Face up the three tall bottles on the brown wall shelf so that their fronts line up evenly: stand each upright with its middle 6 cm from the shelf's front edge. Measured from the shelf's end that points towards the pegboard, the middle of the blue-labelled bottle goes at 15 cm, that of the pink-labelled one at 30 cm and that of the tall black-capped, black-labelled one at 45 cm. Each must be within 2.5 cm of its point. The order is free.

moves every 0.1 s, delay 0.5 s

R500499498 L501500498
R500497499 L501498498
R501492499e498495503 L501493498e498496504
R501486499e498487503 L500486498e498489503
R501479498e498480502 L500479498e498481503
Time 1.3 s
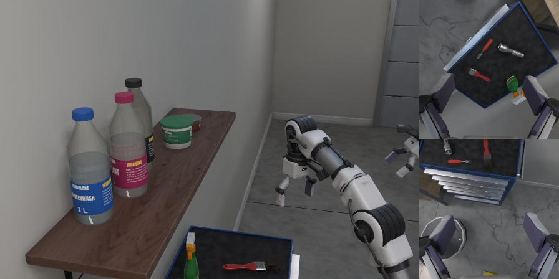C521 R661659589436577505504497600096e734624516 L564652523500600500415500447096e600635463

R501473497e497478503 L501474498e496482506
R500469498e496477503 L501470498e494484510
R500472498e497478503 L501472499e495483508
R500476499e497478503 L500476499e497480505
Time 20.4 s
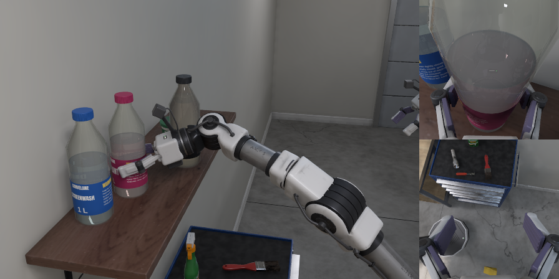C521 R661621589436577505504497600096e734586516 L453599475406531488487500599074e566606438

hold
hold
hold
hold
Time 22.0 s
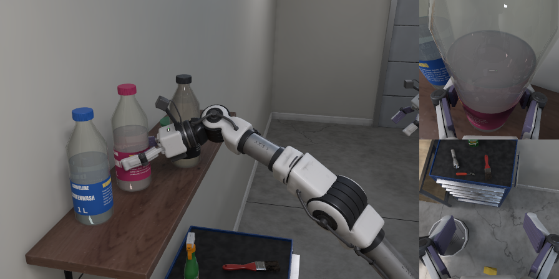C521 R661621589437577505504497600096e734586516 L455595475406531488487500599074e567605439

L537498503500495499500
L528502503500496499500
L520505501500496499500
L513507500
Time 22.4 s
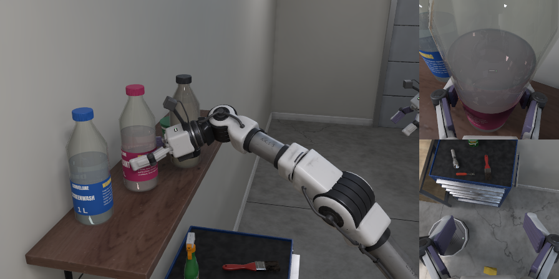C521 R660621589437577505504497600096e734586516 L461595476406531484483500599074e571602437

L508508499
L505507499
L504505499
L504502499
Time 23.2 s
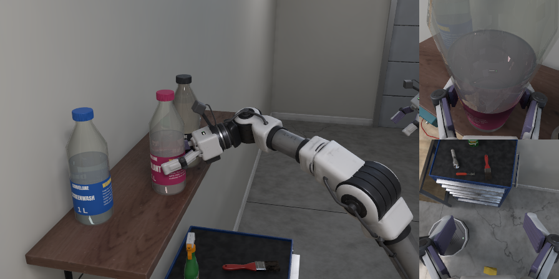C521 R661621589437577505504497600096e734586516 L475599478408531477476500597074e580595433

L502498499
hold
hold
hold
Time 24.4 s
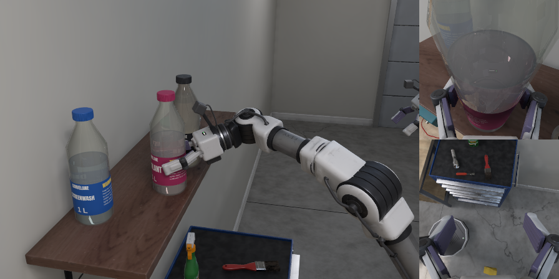C521 R661621589437577505504497600096e734586516 L476599478408531477476500597074e580595433

L504500500
L511501502
L520501504
L530500506
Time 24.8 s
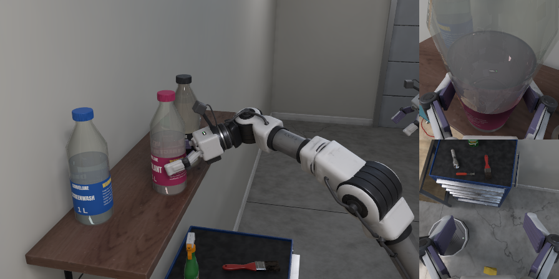C521 R661621589436577505504497600096e734586516 L476599478408531477476500597096e580595433

L536496506
L537487503501500497500
L533476496501501493500
L528463487501501489500
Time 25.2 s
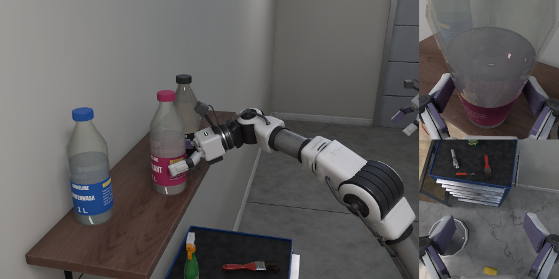C521 R661621589437577505504497600096e734586517 L478600478408531477476500597096e580594432

L522454478501502487500
L515451469501503486500
L507454463502505488500
L496461456502506491500
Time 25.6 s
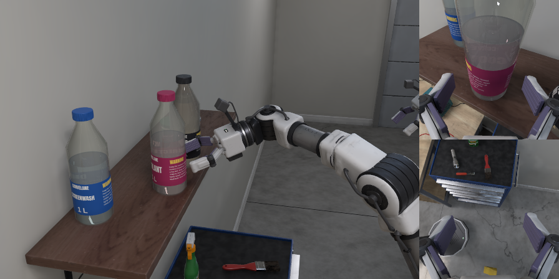C521 R661621589437577505504497600096e734586516 L490597480408533478476500597096e588590431

L485470453502507495500
L472481453502507499500
L461493458501507503500
L453504467500507506500
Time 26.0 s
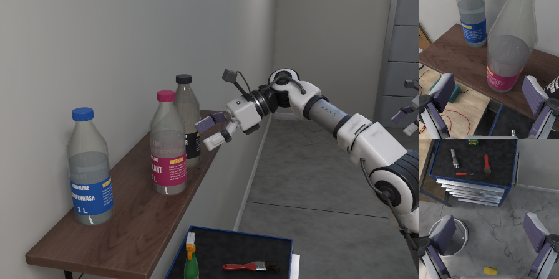C521 R661621589436577505504497600096e734586517 L498580472415548481480503598096e593587429

L449511477500507507500
L454514487500506507500
L461514494500505507500
L473510497499504506500
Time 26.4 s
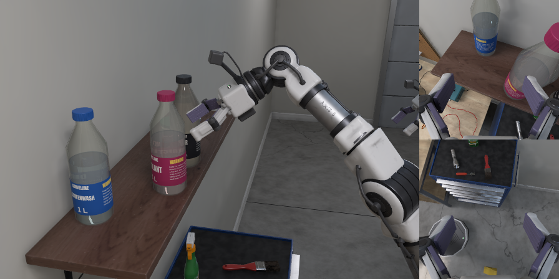C521 R661621589436577505504497600096e733586517 L491570455417554491490500599096e587589425

L484506498500503505500
L494502499
hold
hold
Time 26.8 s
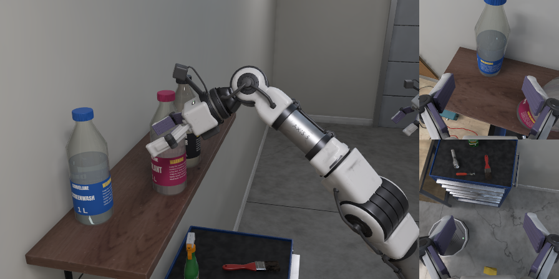C521 R661621588437577505504497600096e733586517 L472574447412548499499499600096e577595419

hold
hold
L502500500
L501500499
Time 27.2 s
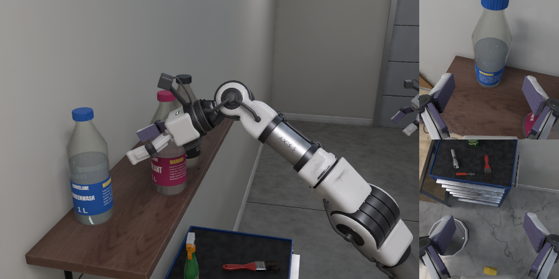C521 R661621589436577505504497600096e734586517 L465577446410544502502499600096e573598417

L496502499500500502500
L488506500500500505500
L476511502500500508500
L466515502500500511500
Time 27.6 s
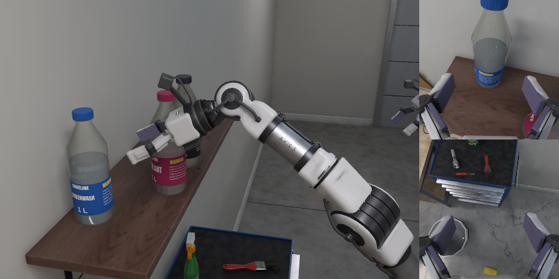C521 R661621589437577505504497600096e733586517 L465577446410544502502499600096e573598417

L461517502500500512500
L462517501500500513500
L468514500500500512500
L476511499500500510500
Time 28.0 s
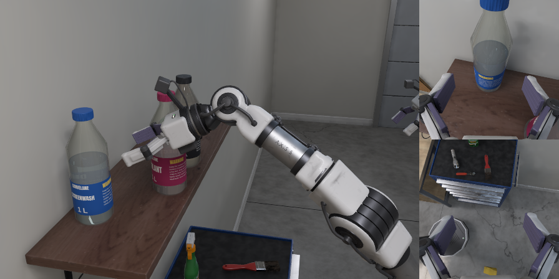C521 R661621589436577505504497600096e733586517 L462579446408540502502500600096e572599416

L484507499500500507500
L490504499500500505500
L496501500
hold
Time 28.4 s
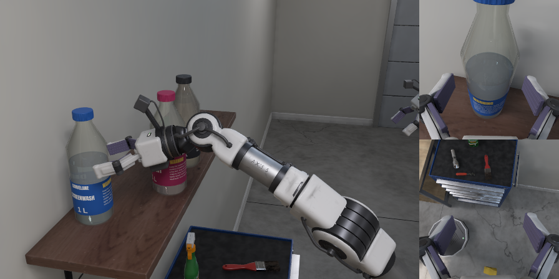C521 R661621589437577505504497600096e733586517 L446585447404526502502500600096e565604416

hold
hold
L503499498500500500472
hold
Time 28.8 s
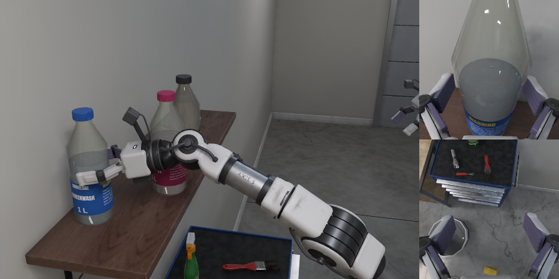C521 R661621588436577505504497600096e734586517 L439588447402518502502500600096e560609417

hold
hold
hold
L502497499
L502492499
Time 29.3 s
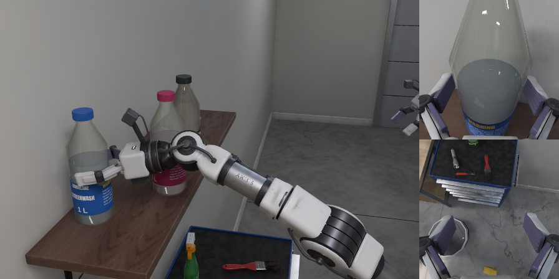C521 R661621589437577505504497600096e734586517 L439589448402518502502500600096e560609418

L505488499
L510484499501500501504
L513486499
L511489498
